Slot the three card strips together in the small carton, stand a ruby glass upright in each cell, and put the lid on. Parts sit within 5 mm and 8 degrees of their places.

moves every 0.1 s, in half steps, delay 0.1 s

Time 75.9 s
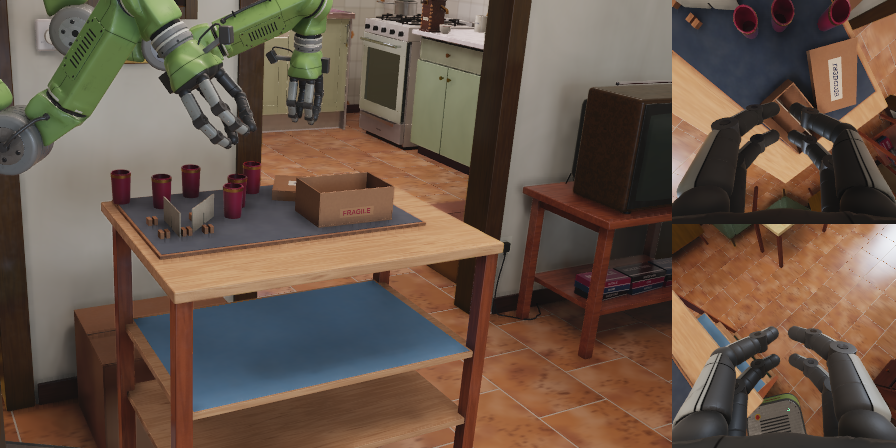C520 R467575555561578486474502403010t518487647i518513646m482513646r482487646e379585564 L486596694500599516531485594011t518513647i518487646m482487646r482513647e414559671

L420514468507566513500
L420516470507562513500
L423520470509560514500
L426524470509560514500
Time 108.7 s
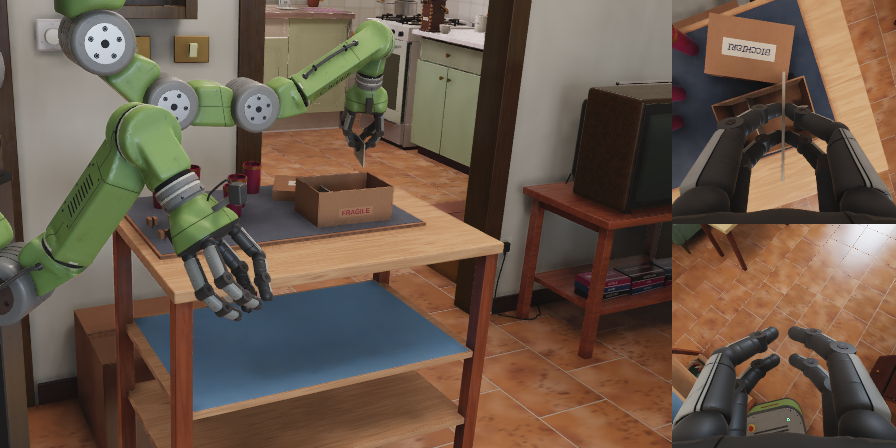C520 R480616490558578475458502409010t518487647i518513646m482513646r482487646e394625515 L520613708495594534599500513000t518505646i518493646m482494646r482506645e461584651

R497526497e510532498 L499524499e504530501
R499512499e508518500 L497512497e503518500
R499504499
hold
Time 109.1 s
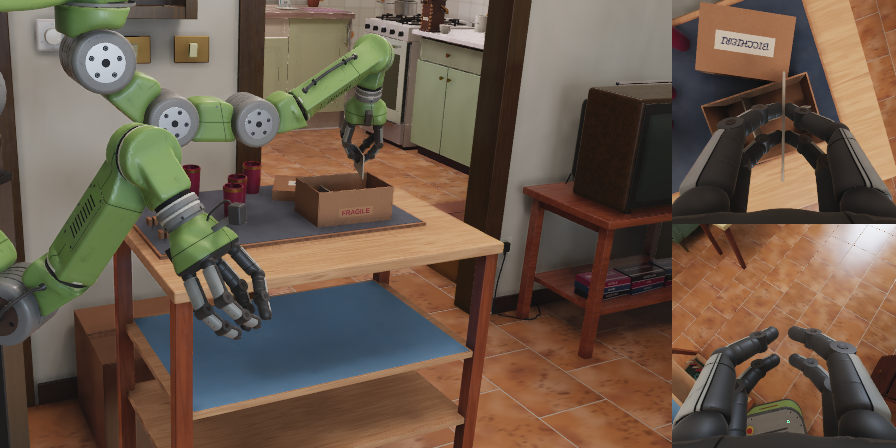C520 R480622490558578475458502409010t518487647i518513646m482513646r482487646e395632514 L520619708495594534599500513000t518505646i518493646m482494646r482506645e462590651

hold
hold
hold
L497508500
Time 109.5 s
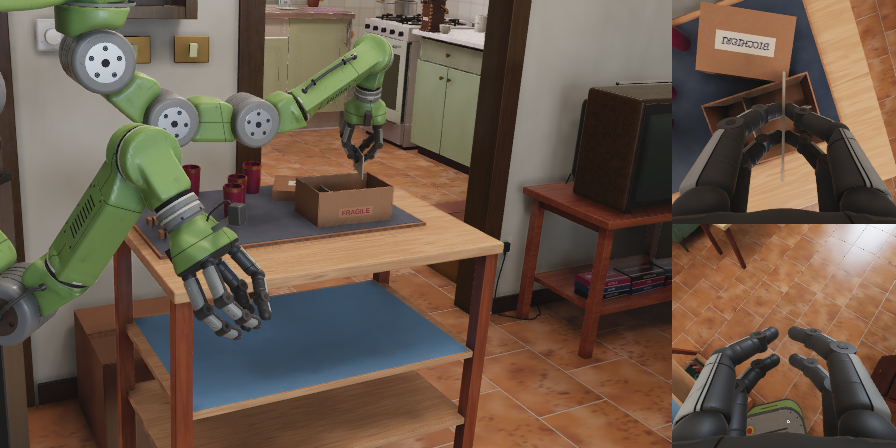C520 R480622490558578475458502409010t518487647i518513646m482513646r482487646e395632514 L520619708495594534599500513000t518505646i518493646m482494646r482506645e462590651

L496518499501502501500
L496524499501498501500
L497526497500490500500
L497522497500480500500
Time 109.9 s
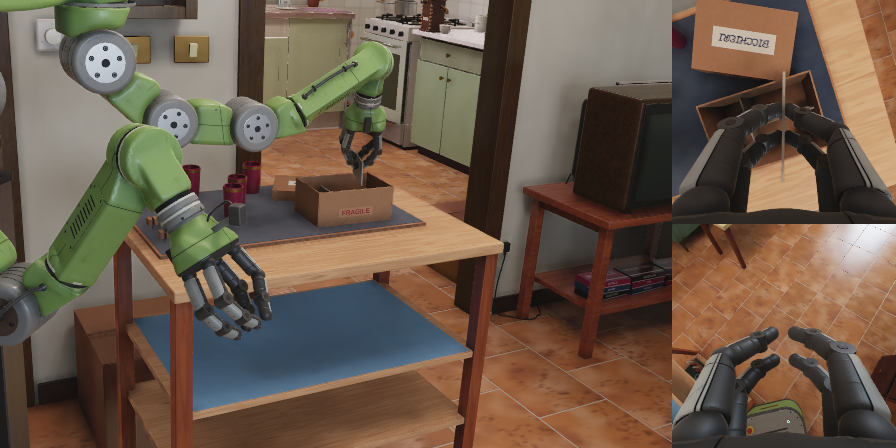C520 R480622490558578475458502409010t518487647i518513646m482513646r482487646e395632514 L520623708494594534599501515000t518505646i518493646m482494646r482506645e461592651

L499514499501470499500
L499512499501466499500
L497512500500466500500
L497516500500476500500
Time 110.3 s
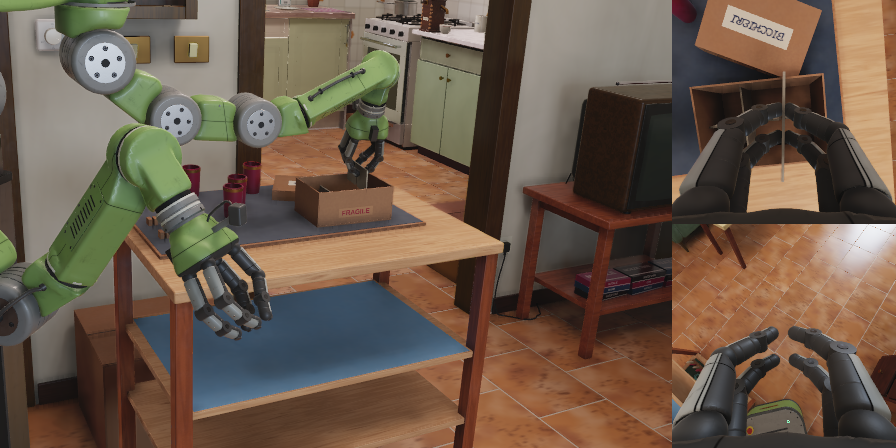C520 R480622490558578475458502409010t518487647i518513646m482513646r482487646e395632514 L520627708487594533593501536000t518505646i518493646m482494646r482506645e463590651

L496520499500490500500
L497522497
L497522497
L497520497
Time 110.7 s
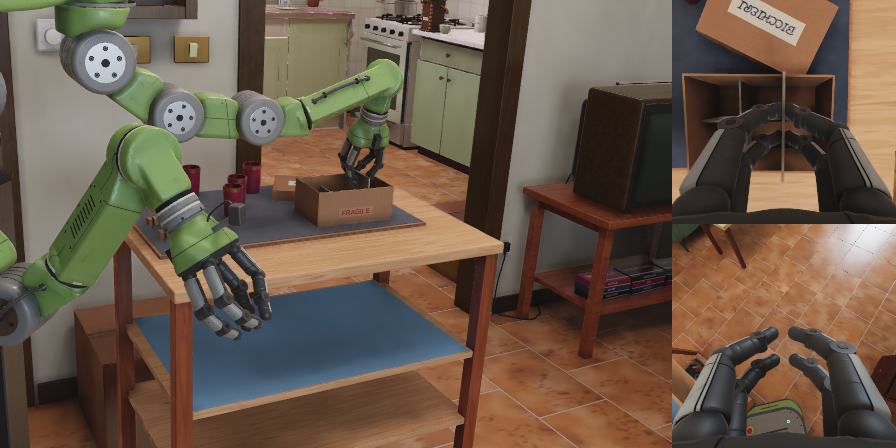C520 R480622490558578475458502409010t518487647i518513646m482513646r482487646e395632514 L520632708484594531590501544000t518505646i518493646m482494646r482506645e464589651

L499518499
L499518499
hold
hold
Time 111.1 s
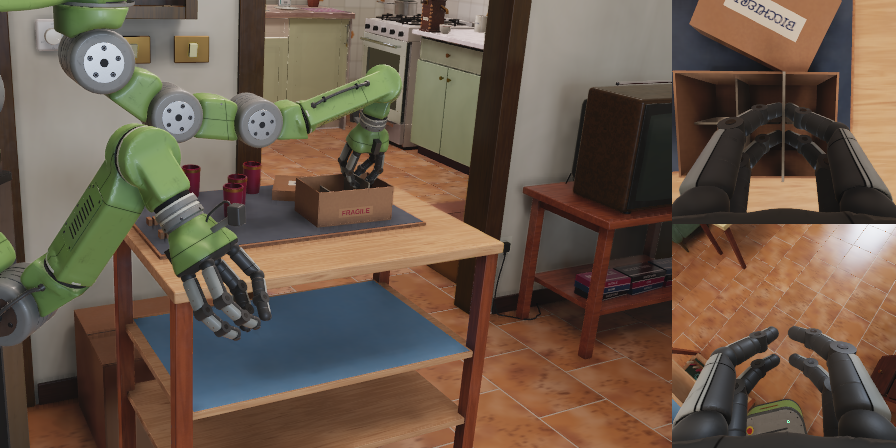C520 R480622490558578475458502409010t518487647i518513646m482513646r482487646e395632514 L520634708484594532590500544000t518505646i518493645m482494646r482506645e464591651

hold
L496510499
L494516497
L496520499
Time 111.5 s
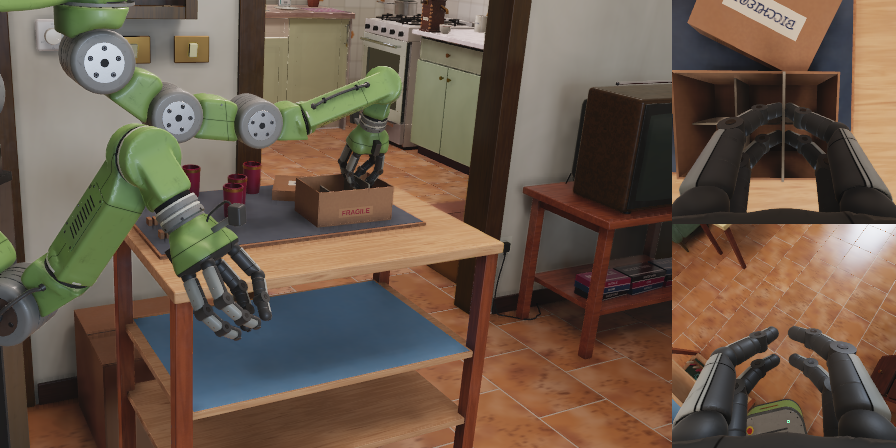C520 R480622490558578475458502409010t518487647i518513646m482513646r482487646e395632514 L520635708484594532590500544000t518505646i518493645m482494646r482506645e464591651

L496520499
L497520497
L497522497
L497524497
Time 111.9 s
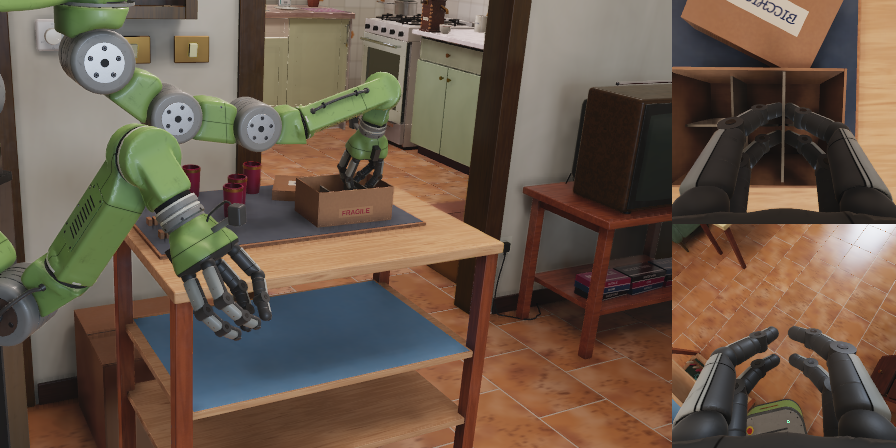C520 R480622490558578475458502409010t518487647i518513646m482513646r482487646e395632514 L520638708484594532590500544000t518505645i518493645m482493646r482506645e463593651

L497530500
L497528500
L499522499
L496516499
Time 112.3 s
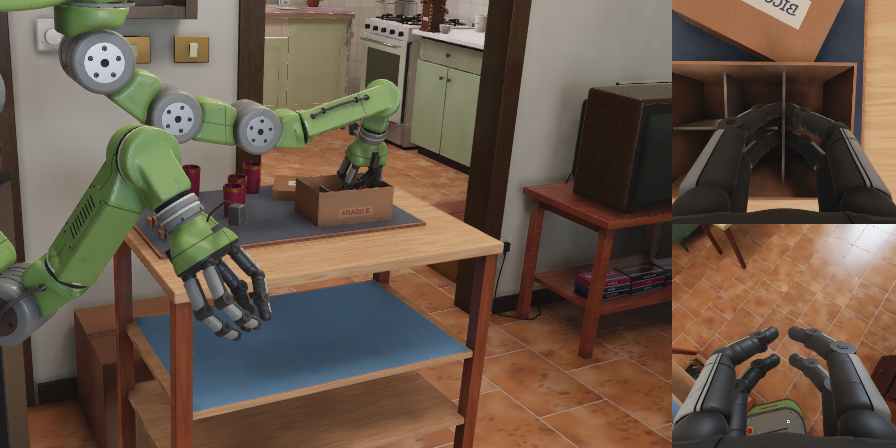C520 R480622490558578475458502409010t518487647i518513646m482513646r482487646e395632514 L520642708484594532590501544000t518505645i518493645m482494646r482506645e463594651

L496510499
hold
hold
L496516499
L494526497
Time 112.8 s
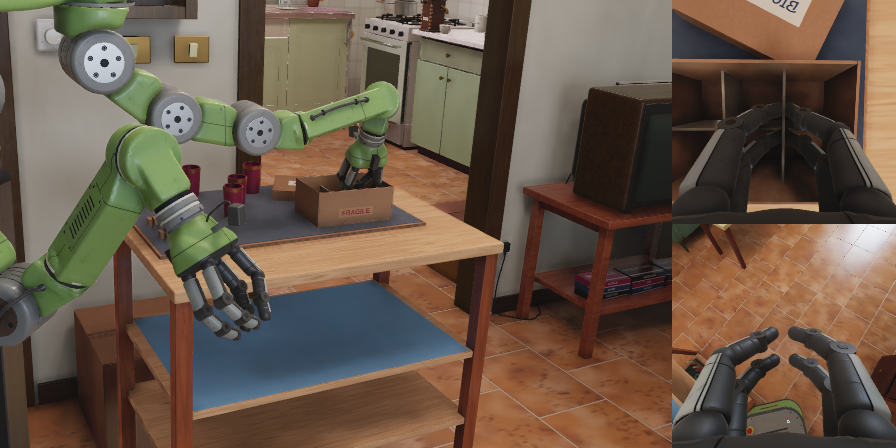C520 R480622490558578475458502409010t518487647i518513646m482513646r482487646e395632514 L520643708484594532590500543000t518505645i518493645m482494646r482506645e463594651

L493534496497498503500
L493542493t500477486i500533479m500533478r500468478
L494548494
L494550494
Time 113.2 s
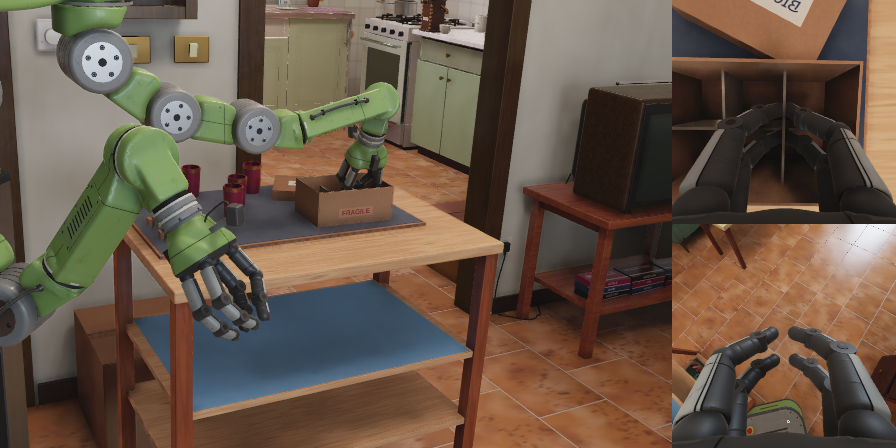C520 R479622490558578476458503409010t518487647i518513646m482513646r482487646e395632514 L519643708484593532590500544000t519506645i518494645m482494645r482506645e463594651

L493550496
hold
L494540497
L496528499
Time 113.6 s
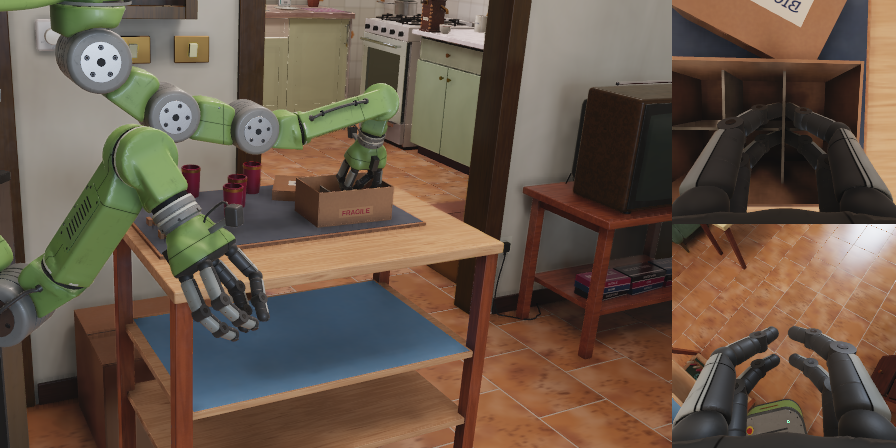C520 R479622490558578476458503409010t518487647i518513646m482513646r482487646e395632514 L519643708484593533590499544000t519505645i518493645m482494645r482506645e463594651

L496518499496500501500
L497510500
L497504500
L497500497499500499500
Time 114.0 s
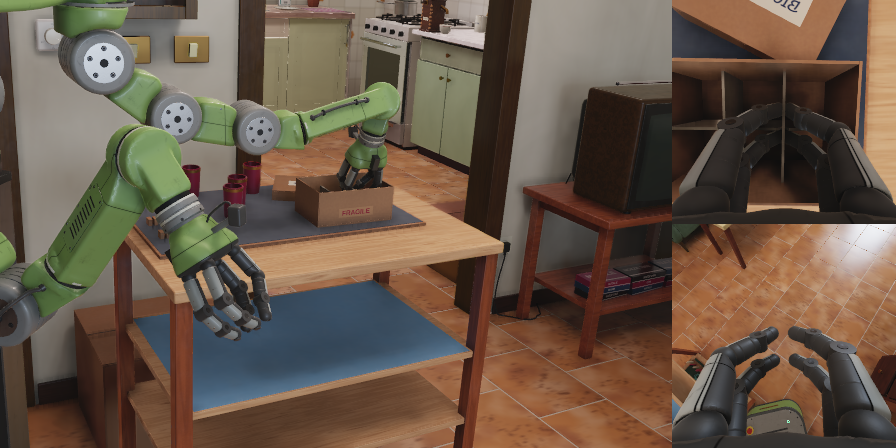C520 R480622490558578475458502409010t518487647i518513646m482513646r482487646e395632514 L520643708484594531590501544000t519505645i518493645m482494645r482506645e463594651

L497496497
L496492499
hold
hold
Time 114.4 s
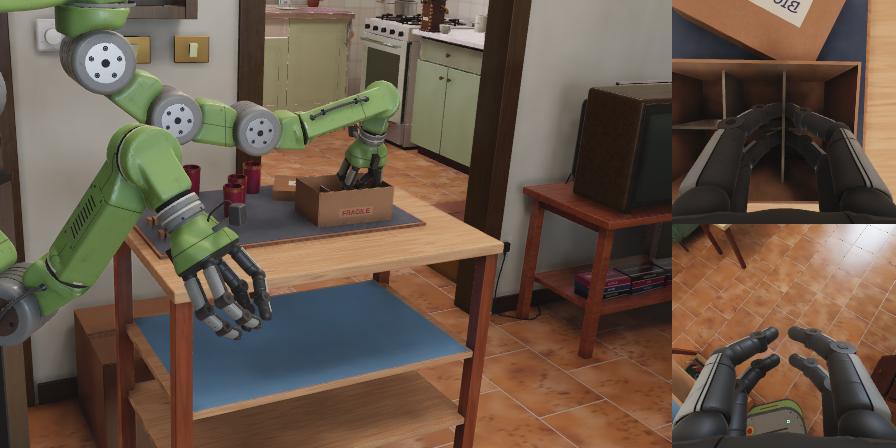C520 R480622490558578475458502409010t518487647i518513646m482513646r482487646e395632514 L520643708484594531590500544000t518505645i518493645m482494645r482506645e463594651

hold
L497494497
L499492499
L499490499
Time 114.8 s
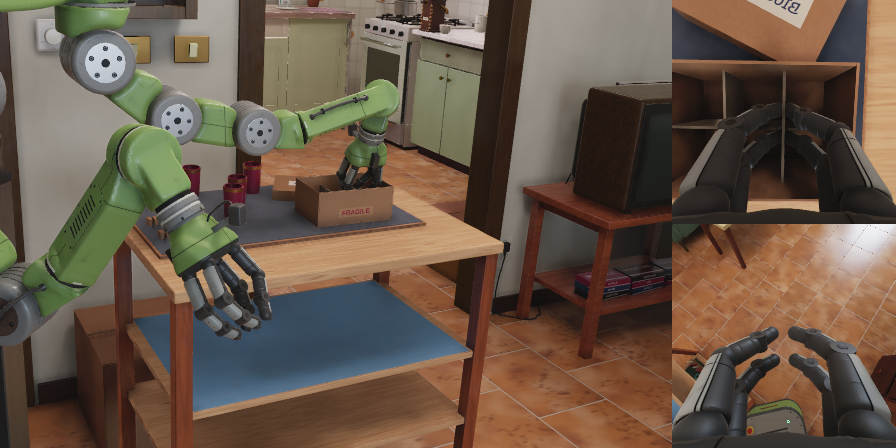C520 R480622490558578475458502409010t518487647i518513646m482513646r482487646e395632514 L520642708485594531590500544000t518505645i518493645m482494645r482506645e463594651

L497490497
hold
hold
hold
L497502500
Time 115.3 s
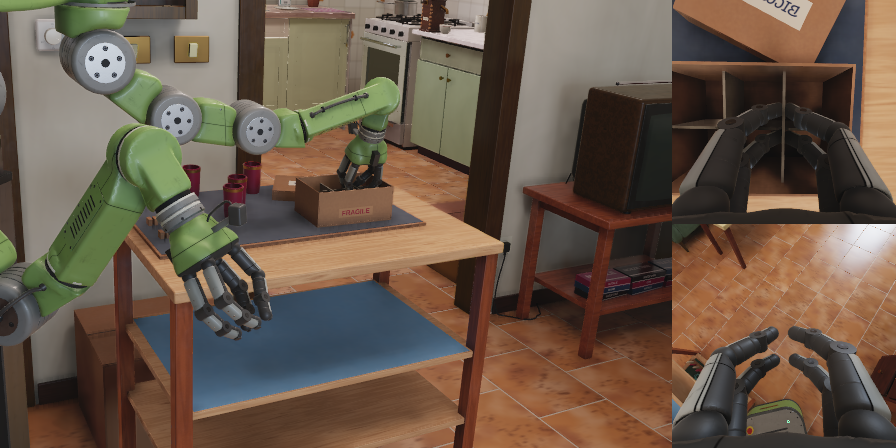C520 R480622490558578475458502409010t518487647i518513646m482513646r482487646e395632514 L520641708485594531590500544000t518505645i518493645m482494645r482506645e463594651

L497506500
L497508497
L497510497
L497510497
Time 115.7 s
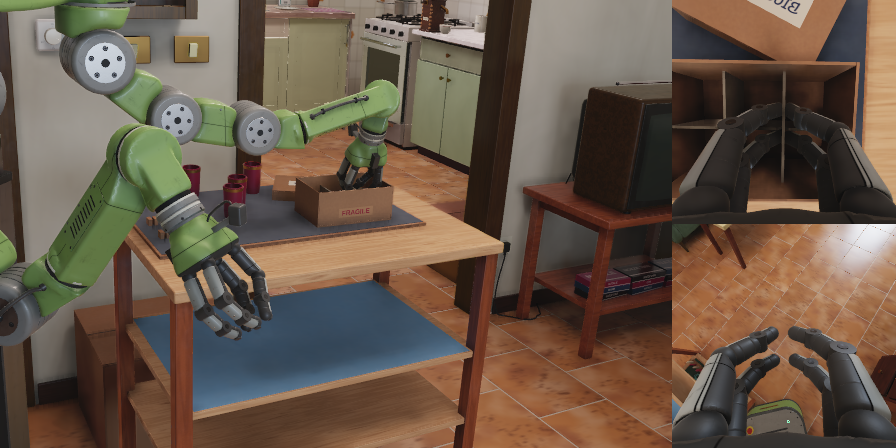C520 R480622490558578475458502409010t518487647i518513646m482513646r482487646e395632514 L520643708484594531590500544000t518505645i518493645m482494645r482506645e463594651

L497508497
hold
hold
hold
Lt500488494i500518491m500518491r500482491
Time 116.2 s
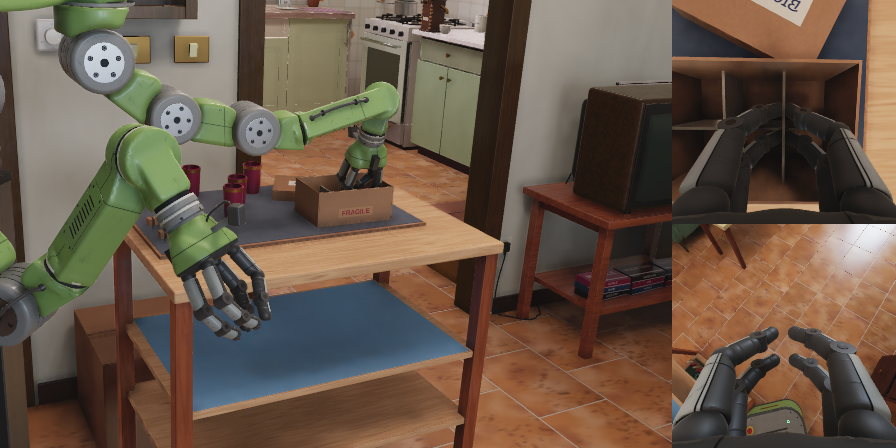C520 R480622490558578475458502409010t518487647i518513646m482513646r482487646e395632514 L520643708485594532590500544000t518505645i518493645m482494645r482506645e463595650

L496502499t500501500i500501500m500501500r500499500
Li500499500m500499500r500501500
L497500500t500501500i500499500m500499500r500501500
Lt500501499i500499499m500499499r500501499
L497498497t500502500i500498500m500498500r500502500
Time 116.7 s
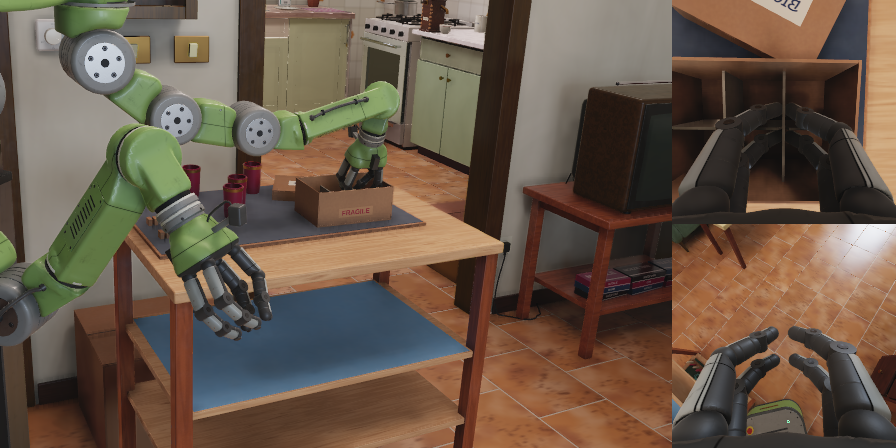C520 R480622490558578475458502409010t518487647i518513646m482513646r482487646e395632514 L520643708485594531590500544001t518508646i518491646m482492646r482508646e463594651

L497484497t500502500i500498500m500498500
L496468499501498499500r500501500
L489450503503480491500t500501500
L479442507504458482500t500502500i500499500m500498500r500502500
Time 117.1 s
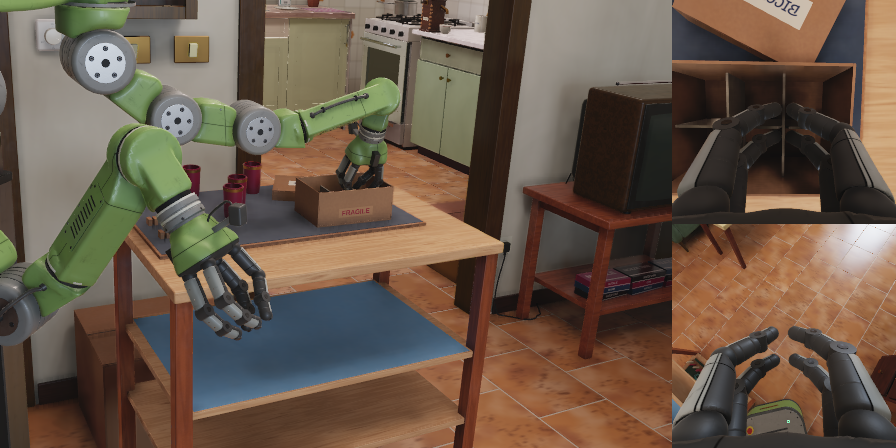C520 R480622490558578475458502409010t518487647i518513646m482513646r482487646e395632514 L520640708485594531589500545005t518510646i518489646m482490646r482510646e463594651

L472452512508436472500t500502501i500499501r500502501
L465470516509422467500t500502501i500498501r500502501
L462480516509416464500m500499501r500502501e473518508
L462484516509416464500t500501500
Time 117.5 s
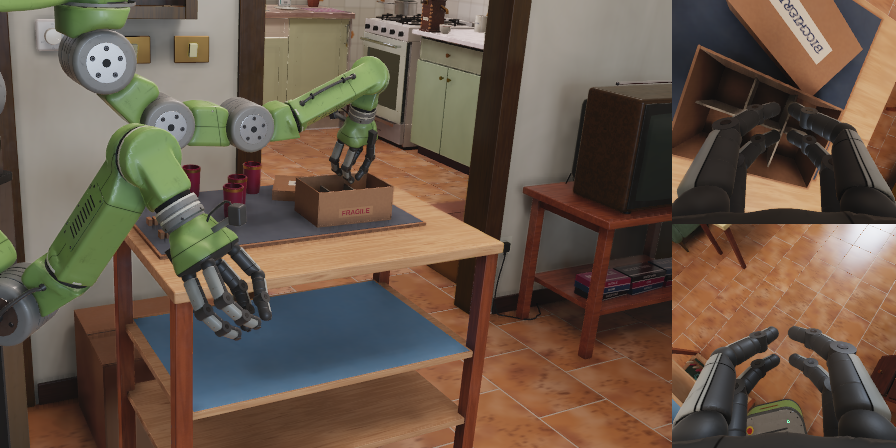C520 R480622490558578475458502409010t518487647i518513646m482513646r482487646e394632514 L514631710489595530560482578009t518512646i518488646m482488646r482512646e458593652

L462488516506418465500
L462488516505420466500
L461492518504420467500
L462492516504420465500
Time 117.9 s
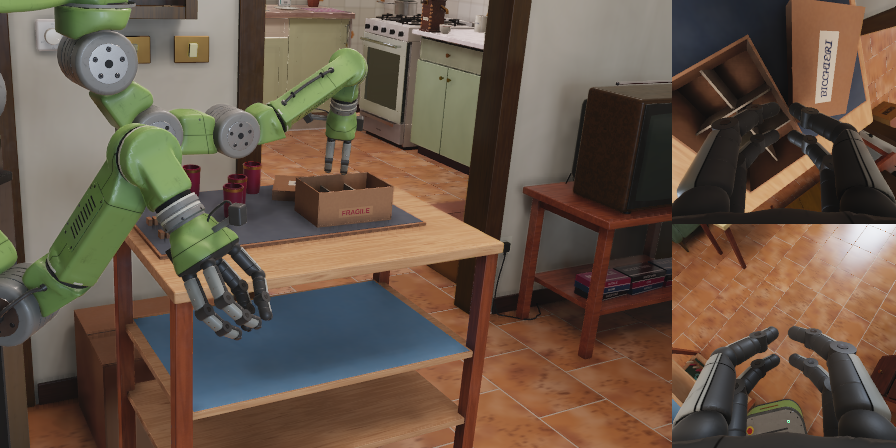C520 R480622490558578475458502409010t518487647i518513646m482513646r482487646e395632514 L507628714496595531497469595010t518513646i518487647m482487647r482513646e451597653

L462492516504420465500
L462494516502420463500
L464494518501418462500
L464496518499414460500
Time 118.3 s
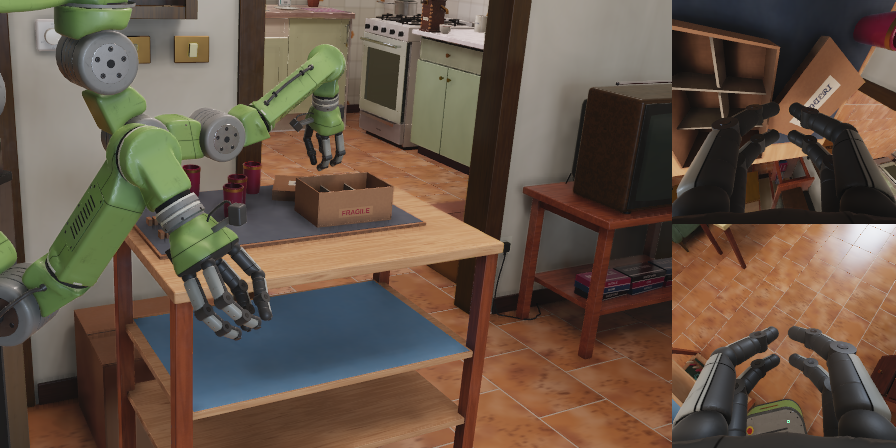C520 R480622490558578475458502409010t518487647i518513646m482513646r482487646e395632514 L499627718503594533436476573010t518513646i518487647m482487647r482513646e443600653

L462496516498412459500
L462496516496412458500e469516495
L462496516495410456500e470518496
L462496516495410456500
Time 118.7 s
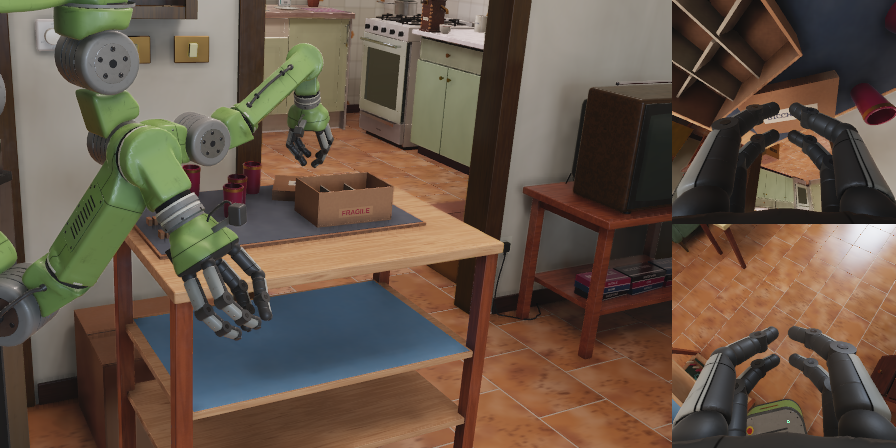C520 R480622490558578475458502409010t518487647i518513646m482513646r482487646e395632514 L491626722510593536401504517010t518513646i518487647m482487647r482513646e436602652

L462496516495414456500
L462498516494418455500
L462498516492422456500
L462498516492424459500
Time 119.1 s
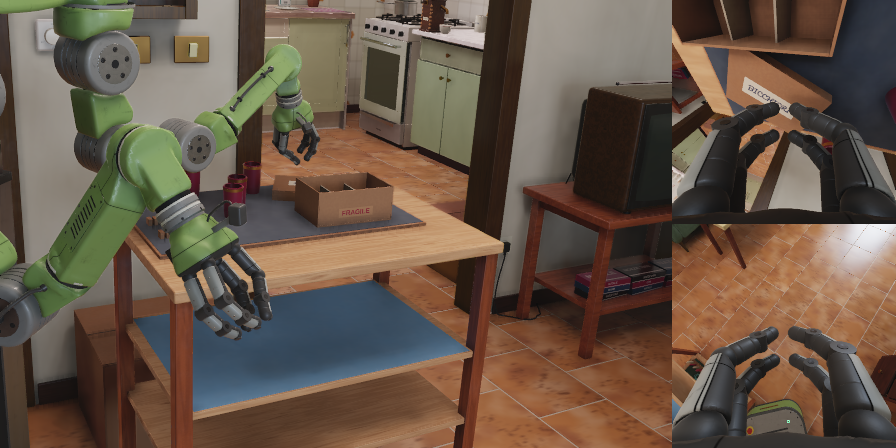C520 R480622490558578475458502409010t518487647i518513646m482513646r482487646e395632514 L484626727516590540419535454010t518513646i518487647m482487647r482513646e429605650

L462498516492428459500
L462500516492430459500
L463498515492432459500
L463498515491434458500
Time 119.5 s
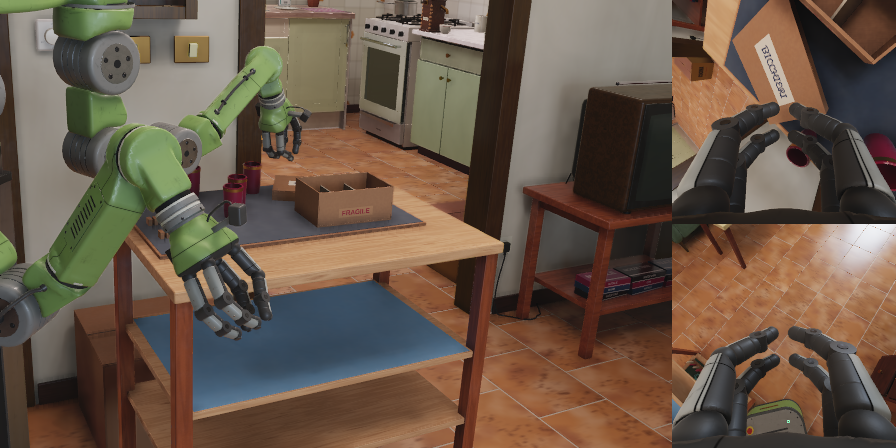C520 R480622490558578475458502409010t518487647i518513646m482513646r482487646e395632514 L476626731520587545469549418010t518513646i518487647m482487647r482513646e423607648

L462500516491434458500
L462500516489432456500e477514489
L462502516488428452500e476516488
L465506516489430451500e476514485
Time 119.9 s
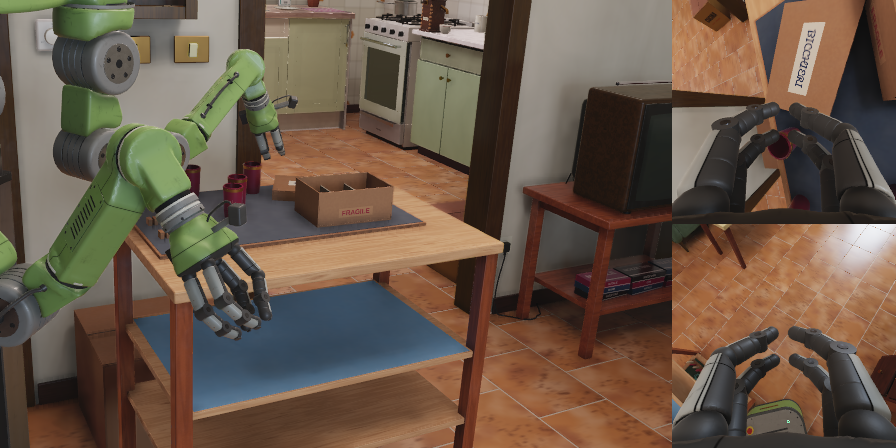C520 R480622490558578475458502409010t518487647i518513646m482513646r482487646e395632514 L468626735524583550529542414010t518513646i518487647m482487647r482513646e417610646

L473510510492446459500e480514483
L482514505495464473500e486514486
L490510502498482487500e494510492
L497506500e500506497
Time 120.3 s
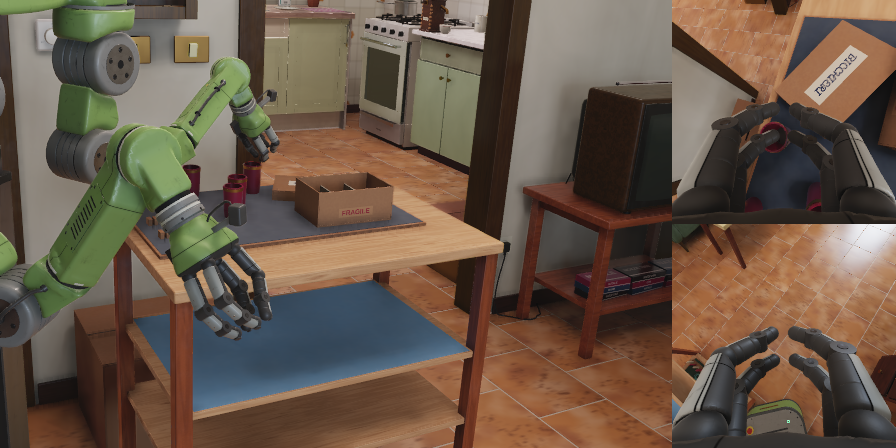C520 R480622490558578475458502409010t518487647i518513646m482513646r482487646e395633514 L463628737527579555572522434010t518513646i518487647m482487647r482513646e413613642

L499502499
hold
hold
hold
L499504499501500501500
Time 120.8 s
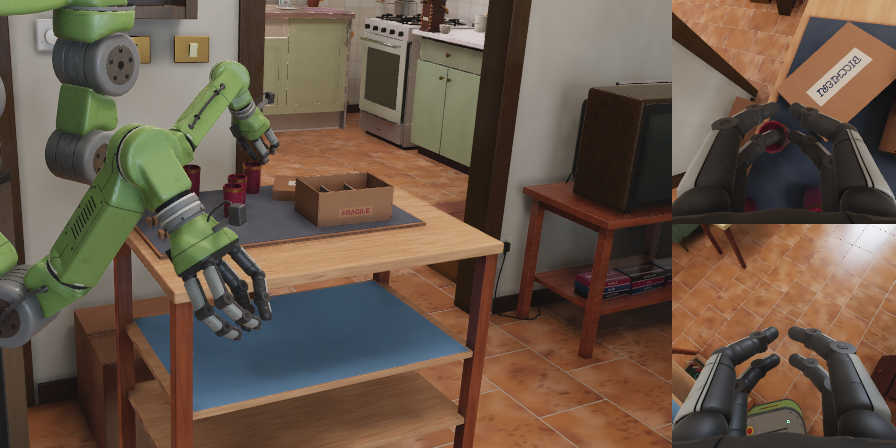C520 R480622490558578475458502409010t518487647i518513646m482513646r482487646e396633514 L462629738527579555573521435010t518513646i518487647m482487647r482513646e413614642

L499512499
L499518499
L497520497
L497518497
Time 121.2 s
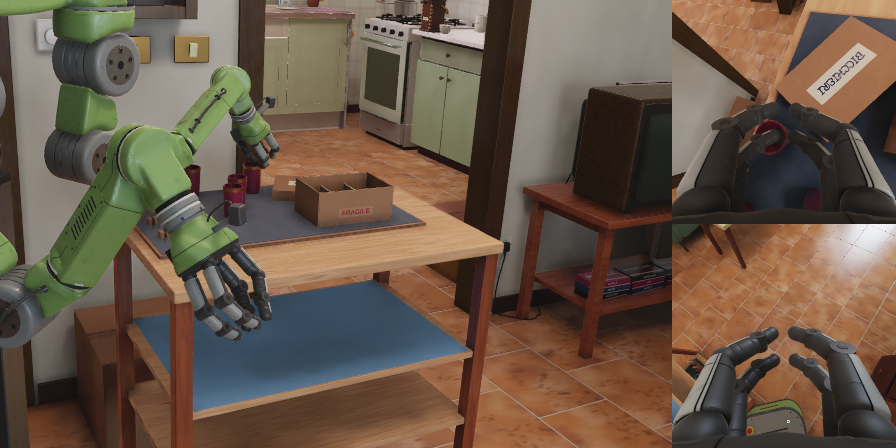C520 R480622490558578475458502409010t518487647i518513646m482513646r482487646e396633514 L463633738526579556573521435010t518513646i518487647m482487647r482513646e413615641

L497514497
hold
L497502500
hold
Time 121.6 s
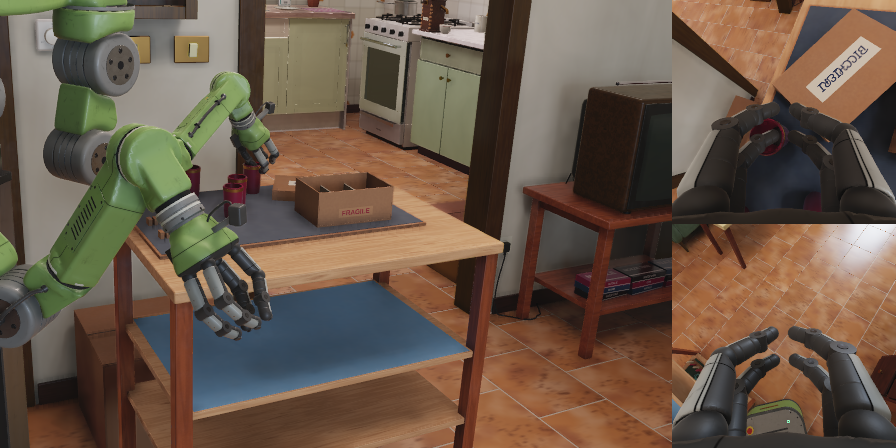C520 R480622490558578475458502409010t518487647i518513646m482513646r482487646e396633514 L463635737526579556573521435010t518513646i518487647m482487647r482513646e412616640

hold
Lt500498500i500503500m500504500r500497500
Lt500495500i500505500m500506500r500495500
Li500505500
Lt500495500i500505500m500506500r500495500
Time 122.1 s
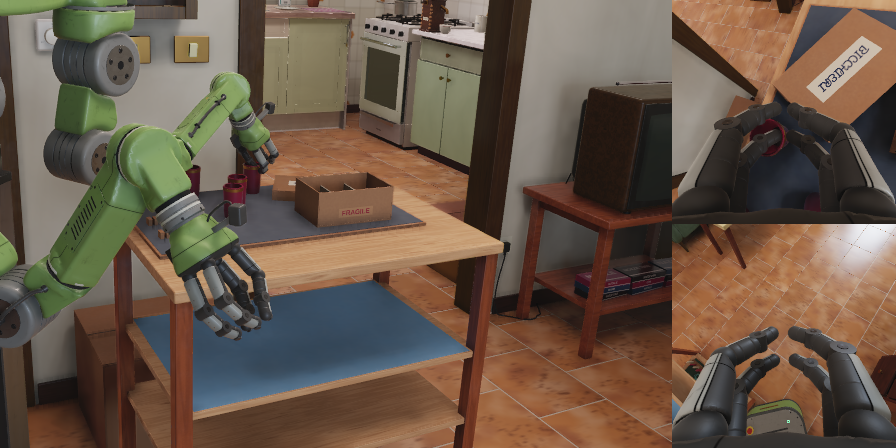C520 R480622490558578475458502409010t518487647i518513646m482513646r482487646e396633514 L463635738526579556573521435004t518510646i518490647m482491647r482510647e412616640

L499494499t500495500i500505500m500501499r500495500
L499482499t500498499i500505498m500506497r500495498
L500466497500502500500t500491495i500515492m500517491r500484492
L508440494500506500500t500497498i500507496m500510496r500493496
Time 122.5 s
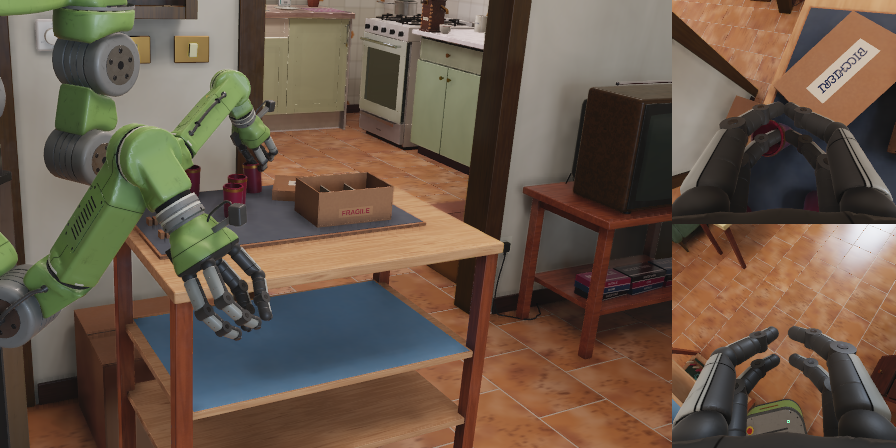C520 R480622490558578475458502409010t518487647i518513646m482513646r482487646e396633514 L463633738526579556573521435000t518507647i518494647m482492647r482508647e412615641

L521420490500514500500t500499499i500503498m500506497r500496498
L541418481500524500500
L558428475500534500500t500499499i500502499
L567444470500542500500m500506498
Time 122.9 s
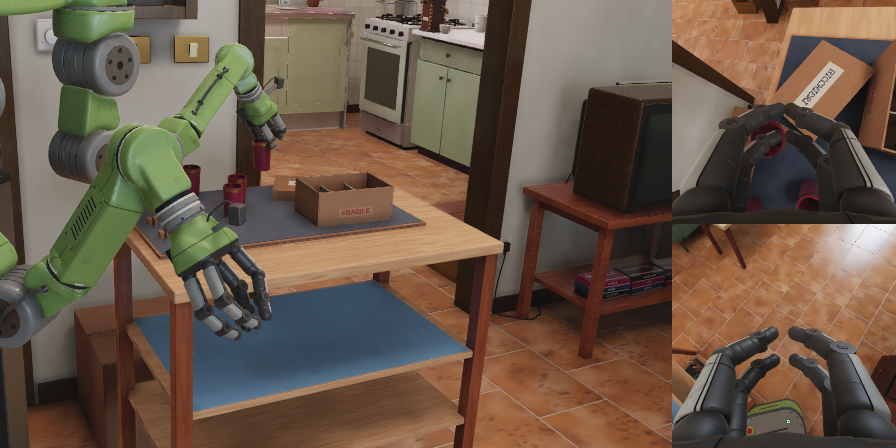C520 R480622490558578475458502409010t518487647i518513646m482513646r482487646e396633514 L470618734533579552563522426000t518507646i518494646m482493647r482508647e415609644

L570460470499544499500
L573470470499544499500i500503499
L572476472499544499500
L572482469500544497500
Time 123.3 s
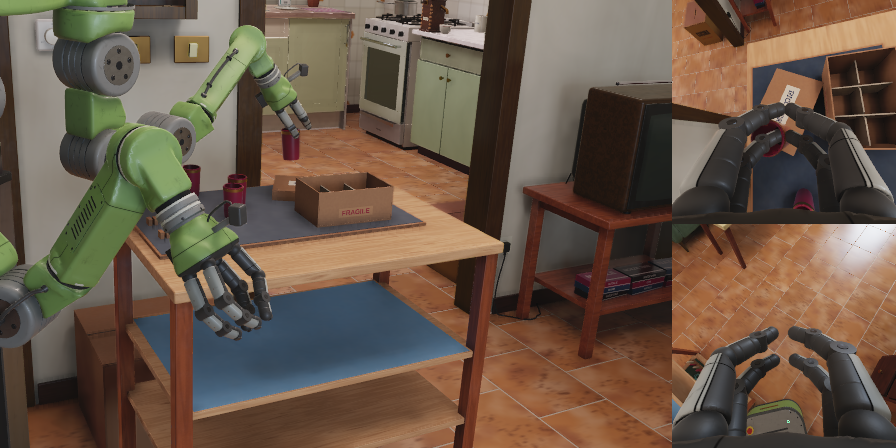C520 R480622490558578475458502409010t518487647i518513646m482513646r482487646e396633514 L487610728548579537536521409000t518507646i518494646m482493647r482508647e420602649

L572488469501544499500
L572492472500544500500
L573492470499544499500
L573494470499542499500
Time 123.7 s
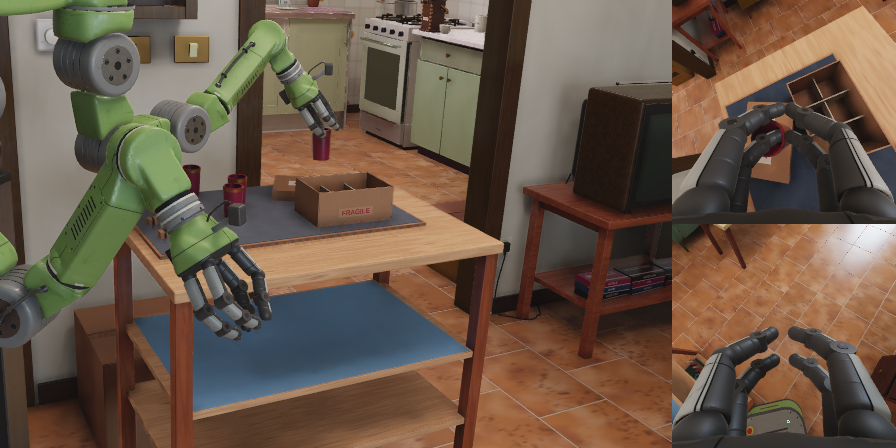C520 R480622490558578475458502409010t518487647i518513646m482513646r482487646e395633514 L504608721558579519504521402000t518507646i518494646m482493647r482508647e427597654

L573496470500542497500
L569498472501542499500
L562500476501538499500
L541504484499524499500
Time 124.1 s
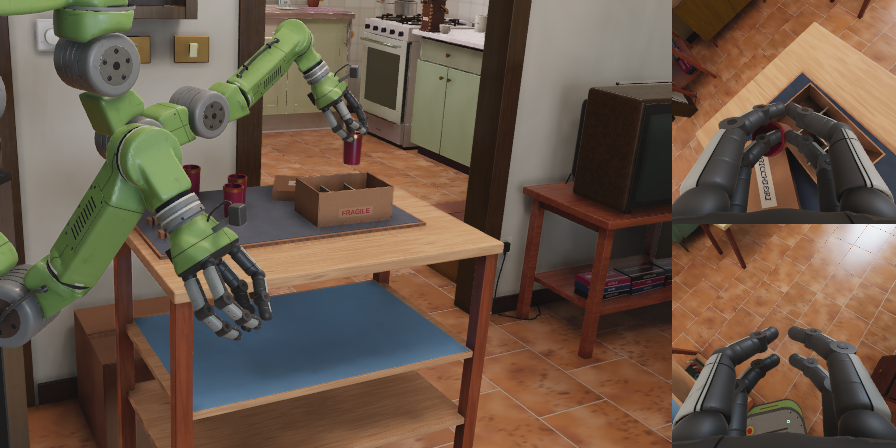C520 R480622490558578475458502409010t518487647i518513646m482513646r482487646e395633514 L520608715561579500472521406000t518507646i518494646m482493647r482508647e435590660

L520508488499512499500
L504508496
L499504499501502499500
hold
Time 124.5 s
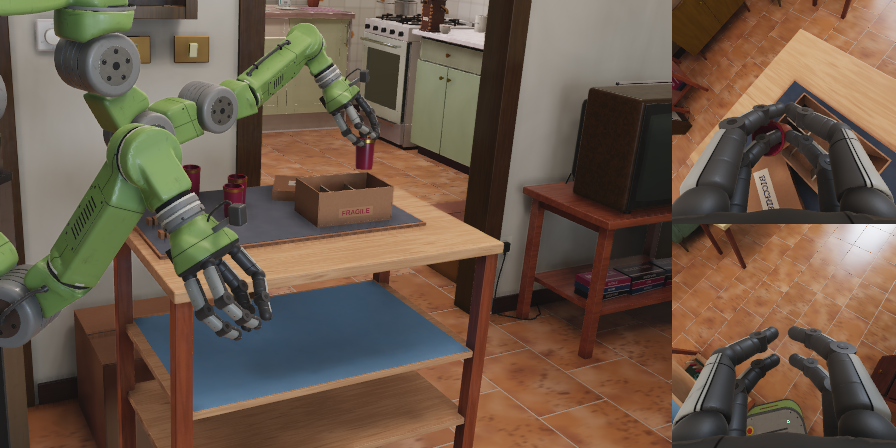C520 R480622490558578475458502409010t518487647i518513646m482513646r482487646e395633514 L525610713561579494464520409000t518507646i518494646m482493647r482508647e439587662

hold
hold
hold
hold
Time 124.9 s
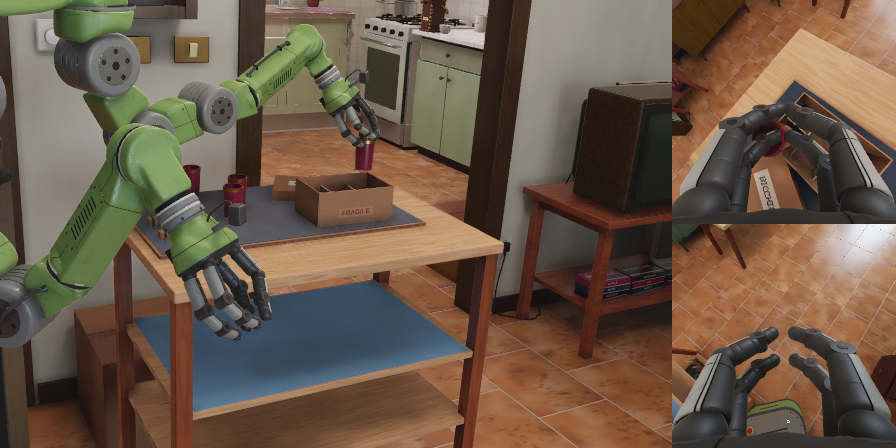C520 R480622490558578475458502409010t518487647i518513646m482513646r482487646e395633514 L525610713561579494464521409000t518507646i518494646m482493647r482508647e439588662

hold
hold
L497508500
L499522499500498500500
